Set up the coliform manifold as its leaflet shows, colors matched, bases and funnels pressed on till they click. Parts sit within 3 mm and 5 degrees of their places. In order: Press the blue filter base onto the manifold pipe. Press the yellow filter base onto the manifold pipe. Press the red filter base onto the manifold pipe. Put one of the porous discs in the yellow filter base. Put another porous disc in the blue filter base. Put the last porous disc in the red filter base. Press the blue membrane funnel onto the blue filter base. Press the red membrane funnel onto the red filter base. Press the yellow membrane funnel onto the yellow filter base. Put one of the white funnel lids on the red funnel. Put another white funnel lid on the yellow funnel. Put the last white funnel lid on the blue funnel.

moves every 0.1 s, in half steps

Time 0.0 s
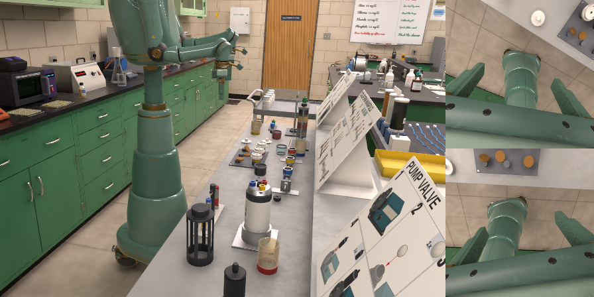C519 R501581667500600500503500400110e428532666 L511571748500600499502499400110e443527771

hold
hold
L500502500
hold
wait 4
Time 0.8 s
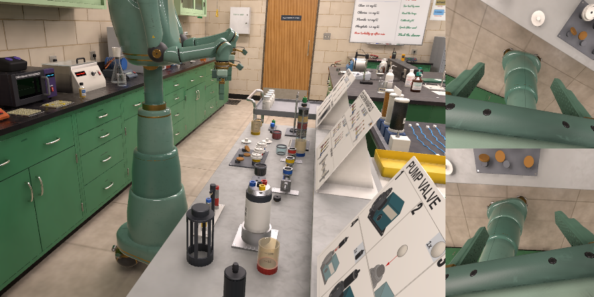C519 R501581667500600500503500400110e428532666 L511572748500600499502499400110e443527771

R500474497e503504495 L495484524500500500496
R501454496e506504495 L494472543
R501466496e508502471 L495480531
Re510500438 L498492513
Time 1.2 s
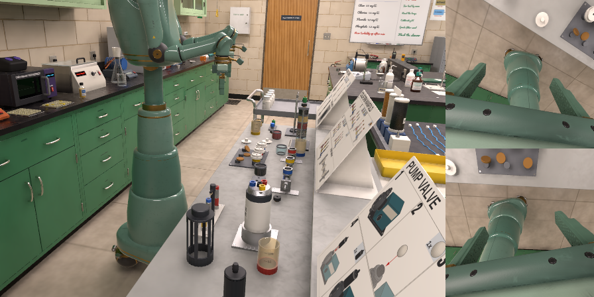C519 R501575667500600500503500400110e429533663 L510568754501600499502499400106e441529772

R501498498e511496419
R501500498e514490414
R500500500e520484411
Re524478411
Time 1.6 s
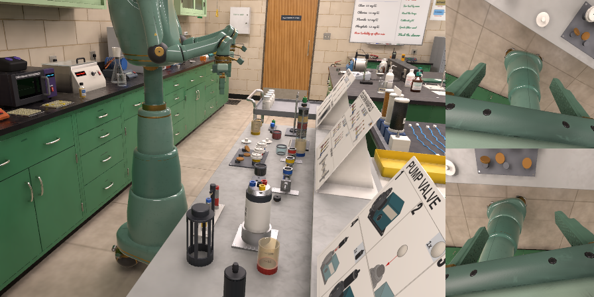C519 R501575666500600499503499400110e433531645 L511568754500600500502500400106e441529772

Re530470413
Re534464418 L500498500500500500495
R501474496e537460428 L498482523
R501436491e532464444 L493458559
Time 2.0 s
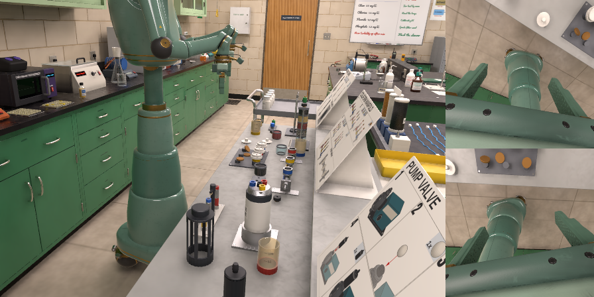C519 R501573666500600499503499400110e440524628 L510566756500600500502500400101e441529772

R502436494 L491460560e499502522
R500468500 L495480531e508502557
Le516498578
Le521490584
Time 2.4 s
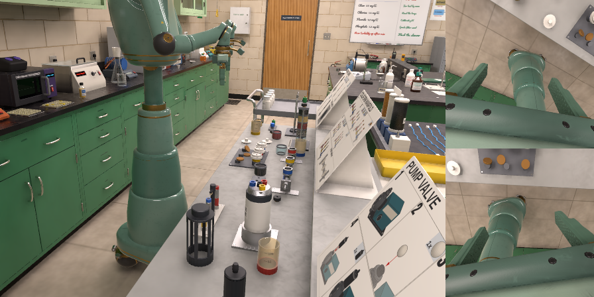C519 R501565665500600499503499400110e443521624 L509561764501600500502500400101e443529782

Le526482587
L500500500e529474587
Le532466586
Le535460579
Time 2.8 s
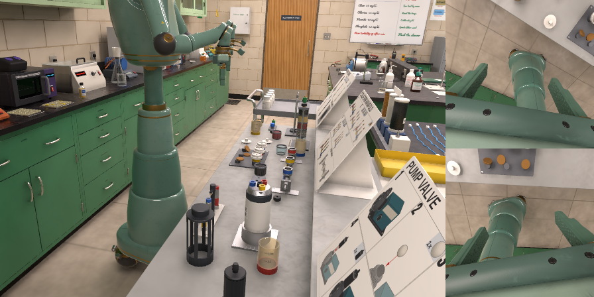C519 R501565665500600500503500400110e443520624 L510561764501600500502500400101e449523800

Le536454573
R501486498 L499492512497500500494e532452569
R502450494 L495468545e512454573
R503416490 L491446577499498502494e494458577
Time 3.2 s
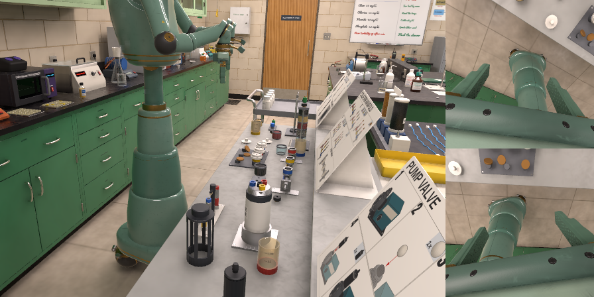C519 R502560665500600500503500400110e444519623 L509558768500600500502500400095e454514816

R502400487 L488436592e484456577
R502400487e553426442 L489436595500500500495
R504402488 L491436592
R505400486 L491436592500500500494
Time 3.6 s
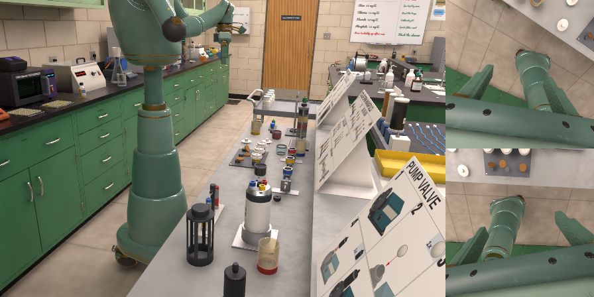C519 R502538662501600499503499400110e455505612 L507545789501600500503500400084e450503832

R503400485 L489438591
R502400487502500501500 L490440586500500503496e476448551
R501402488e533406467 L492450573e478458538
R503408490e527406473 L493462554e483468527
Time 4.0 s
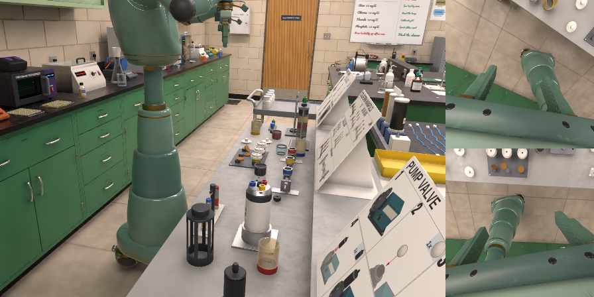C519 R503517660501600500503500400110e464485603 L505532807500600500503500400074e444492844

R504422488e520418482 L497480528
R503442490e511442488 L500494507
R502470494e505470493
hold
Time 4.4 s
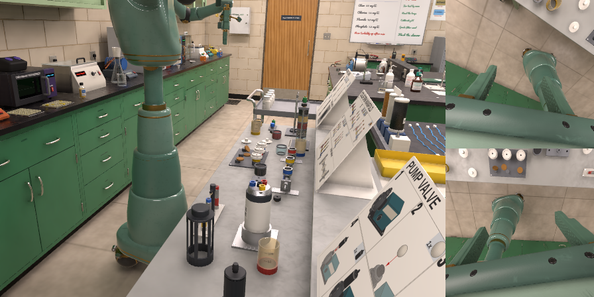C519 R504505658500600500503500400110e466473600 L505530810500600500503500400074e443490845

hold
hold
R497502500 L499502502
R497508500e500494497 L500508500e500492507
R500514500e500492493 L498514499e501490513
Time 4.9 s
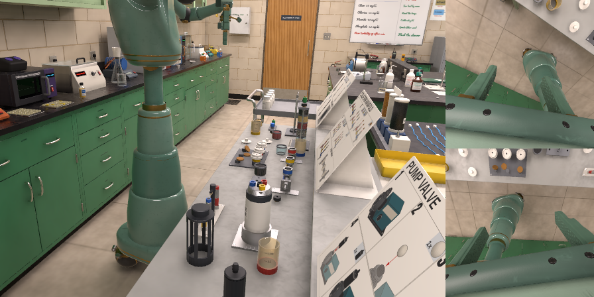C519 R503506658500600500503500400110e466472600 L505531810500600500503500400074e443490846

R500522500e500500493 L499520502e501500513
R500528500e499510494 L500528500e500510510
R500534500e499518494 L500534500e500518507
R500540500e498524496 L498540499e498524506
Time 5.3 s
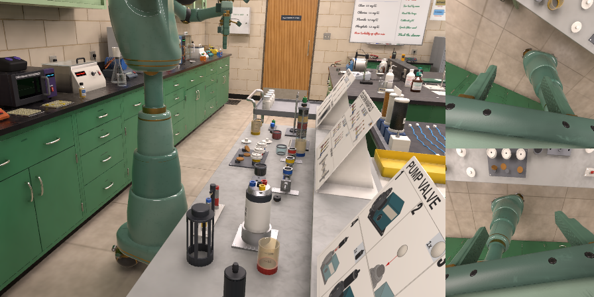C519 R504512658500600500503500400110e466474599 L505537810500600500503500400074e443491848

R498548499e498528496 L498548499e498528506
R498548499e498530496 L499548502e499532504
R500542500e500532497 L499544502e499534504
R500540500e501534498 L500542500e500534503
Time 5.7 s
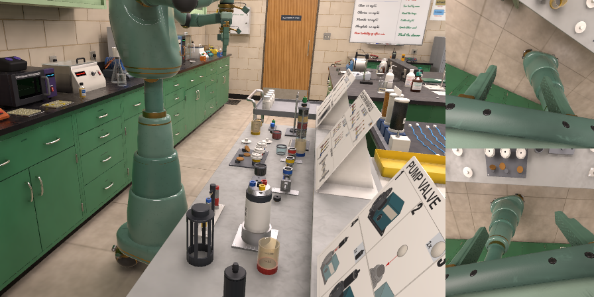C519 R504522658500600500503500400110e466481598 L505548810500600500503500400074e443498849

R498540499e501534498 L500540500e500534503
R498544499e500536497 L498542499e500536503
R500544500e501536498 L498542499e500536503
R500542500e501536498 L500542500e500536503
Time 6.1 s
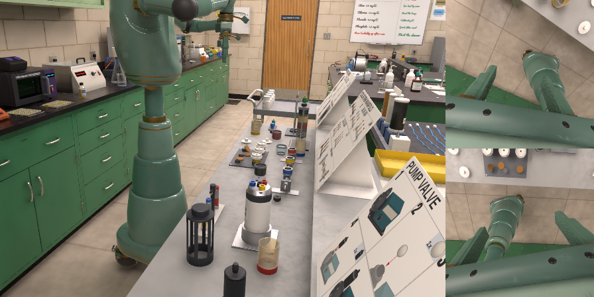C519 R504532658500600500503500400110e466489598 L505557810500600500503500400074e444506850

R500538500e501536498 L500540500e500536503
R500540500e501536498 L500540500e500536503
R498544499e501538498 L500542500e500538503
R498546499e501540498 L500546500e500540503
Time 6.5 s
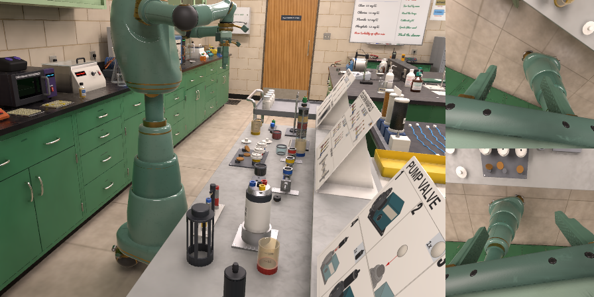C519 R504541658500600500503500400110e466497597 L505567810500600500503500400074e444514850

R500542500e503538500 L498542499e500540503
R500540500e503538500 L500540500e500538503
R500544500e501540498 L499544502e500540503
R498546499e503540500 L499546502e500540503
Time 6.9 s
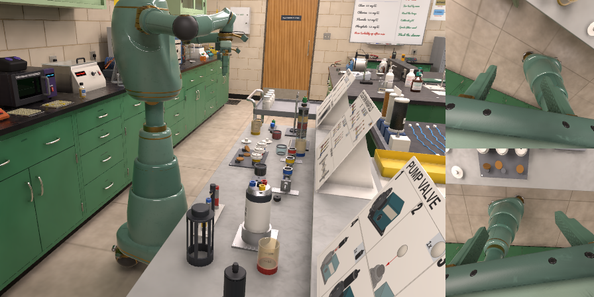C519 R504551658500600500503500400110e466506597 L505576810500600500503500400074e444523850

R498542499e503540500 L498542499e500540503
R500540500e503538500 L500542500e502538501
R499540502e503536500 L500540500e502536501
R499538502e503534500 L500538500e500534503
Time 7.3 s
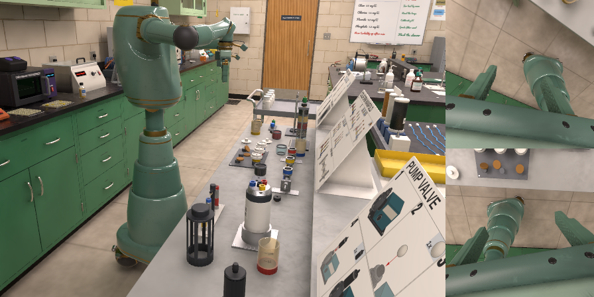C519 R504561658500600500502500400110e466514597 L505586810500600500503500400074e445532851

R498536499e503534500 L498536499e500534503
R498536499e503534500 L498536499e502534504
R500542500e504538498 L500540500e502538504
R500546500e506542499 L500546500e502542504
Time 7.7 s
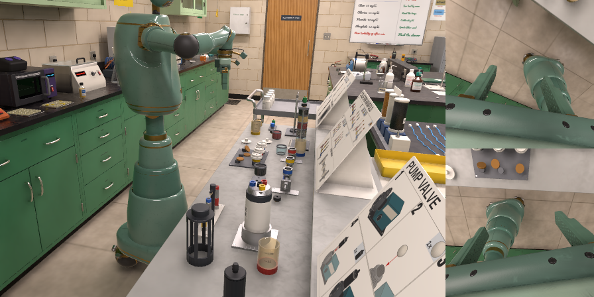C519 R504569658500600500503500400110e467522596 L505594810500600500503500400074e445539852

R500546500e504542498 L500546500e502540504
R500544500e504542498 L500544500e502540504
R498544499e504542498 L498544499e502542504
R498542499e504540498 L498542499e502540504
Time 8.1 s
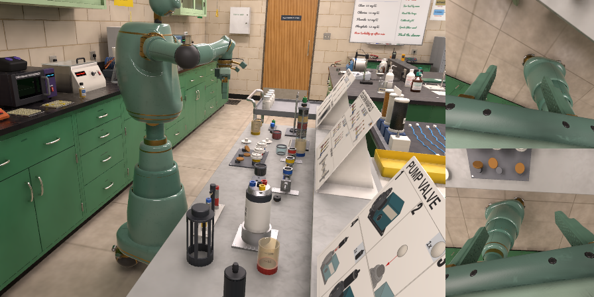C519 R504579658500600500503500400110e468531596 L505604810500600500503500400074e446548852

R500542500e506540499 L499542502e502540504
R500542500e506540499 L499542502e502538504
R497540500e506538499 L500540500e502536504
R497534500e506534499 L500534500e502534504
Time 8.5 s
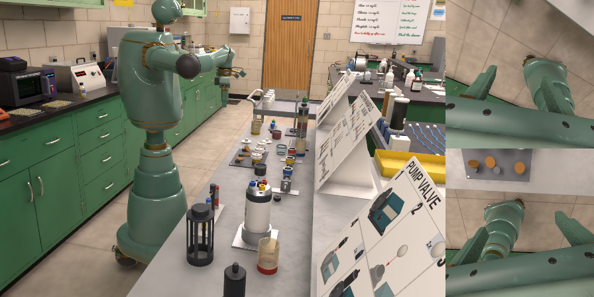C519 R504589658500600500503500400110e468540595 L505614810500600500503500400074e446557853

R500526500e506528499 L498526499e502528504
R500518500e504520498 L498520499e502520504
R498512499 L500512500e500510503
hold
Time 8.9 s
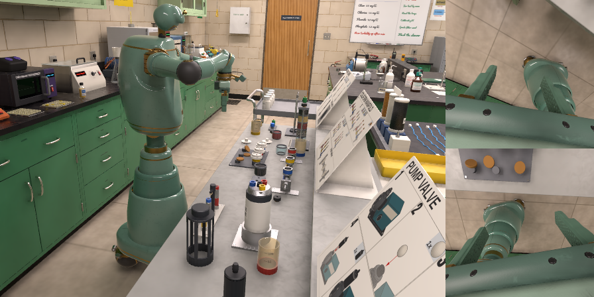C519 R504593658500600500502500400110e469544595 L505618810500600500503500400074e447561854

hold
hold
hold
hold
hold
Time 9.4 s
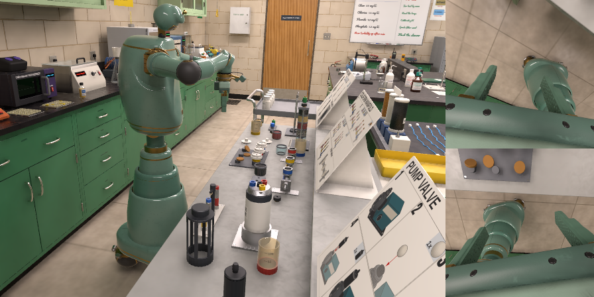C519 R504593658500600500502500400110e469544595 L505618810500600500503500400074e447561854

B502496498
B505488495
B509479491
B513470487
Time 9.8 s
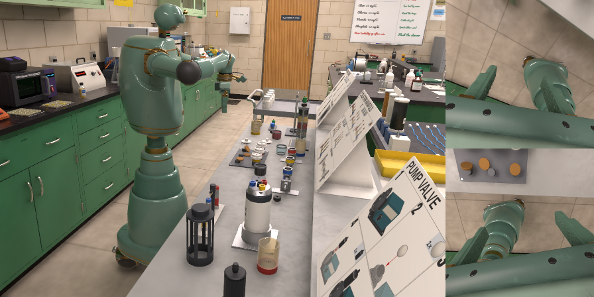C519 R505593652500600500501500400110e469544589 L508618804500600500501500400074e451561848

L501498496 B516462483
B518455480
B521448477
B523444475
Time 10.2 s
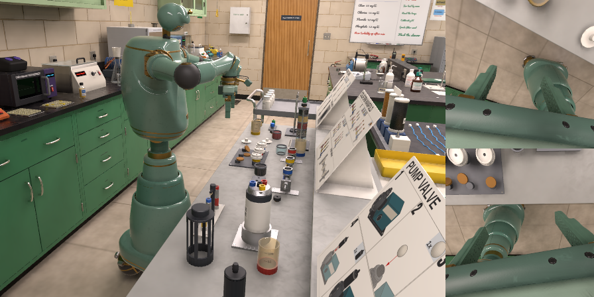C519 R509593627500600500495500400110e470544567 L521618779500600500495500400074e467561827

B524440473
B525437472
B526437472
B526438473
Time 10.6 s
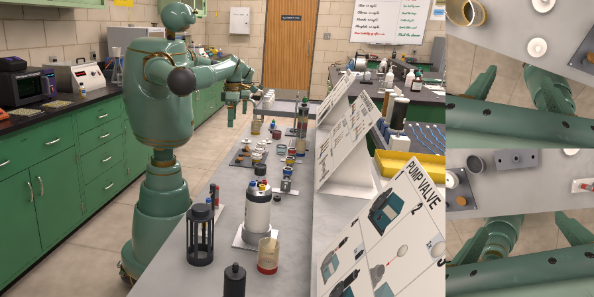C519 R512593592500600500487500401110e468544535 L537618743500600500487500401074e487561795

B524440474
B523443475
B521448477
B518456480
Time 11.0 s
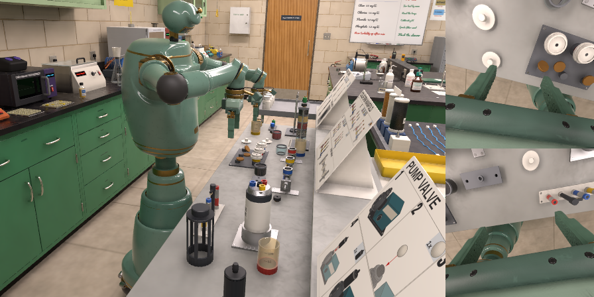C519 R512593560500600501479501402110e464544507 L549618708500600500479500402074e502561764

B516462483
B513470487
B509480491
B505489495
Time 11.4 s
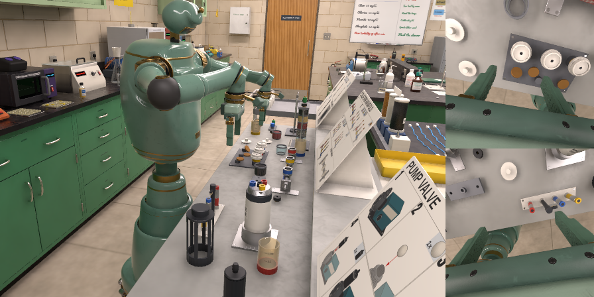C519 R511593542500600501475501403110e461544492 L554618689500600501475500403074e510561747

hold
hold
hold
hold
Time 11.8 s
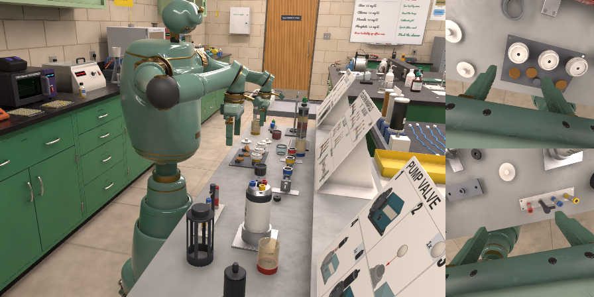C519 R511593542500600500475500403110e461544491 L554618688500600500475500403074e510561746

hold
hold
hold
L500520503
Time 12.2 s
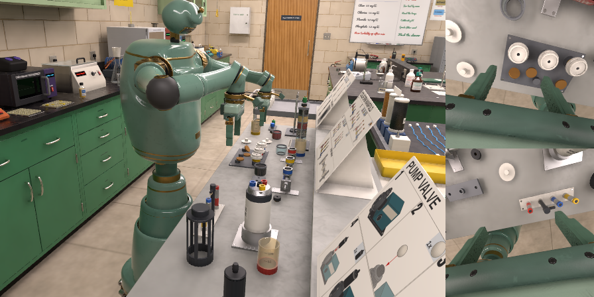C519 R511593542500600500475500403110e461544491 L554618688500600500475500403074e510561746

L502542504
L503562507
L503570507
L502564504
